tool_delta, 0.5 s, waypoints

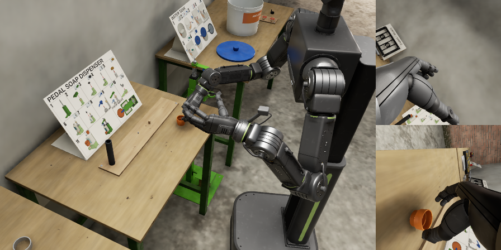R 21 1021 1212, -53 84 13, -24 0 -97, 57, tips 13 4 104, 20 74 105, 5 74 105, -8 34 55, -18 33 50. L 56 584 747, -46 -16 87, 88 6 48, 81, tips 13 10 103, 18 -89 104, 3 -89 105, -11 -90 102, -24 -88 86. Base. Camera 1934, 2 67 74, 100 -3 0

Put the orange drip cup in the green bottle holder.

R499500539500499501499t500500500i500500500m500500500r500500500l501500500 L500500500 B500500500
